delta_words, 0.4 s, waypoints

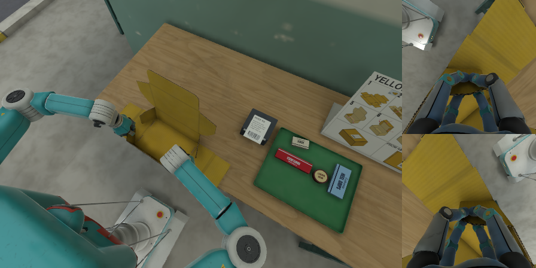R -81 766 174, 7 99 12, -93 1 38, 2, tips 0 -8 122, 8 0 123, 0 7 123, -7 0 123. L -339 774 340, 6 99 11, -73 -3 68, 2, tips 0 8 122, 9 0 123, 0 -7 123, -7 0 123. Base. Camera 1632, -3 92 38, 100 4 0

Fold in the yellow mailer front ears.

R left 9 away 13 tipnear 2 ccw 17 tipright 2 close 2t500511493i481501488m500480487r519501487 L right 14 up 1 near 3 cw 16 tipleft 2 close 2t500488493i481500488m500519488r519500488 B500500500
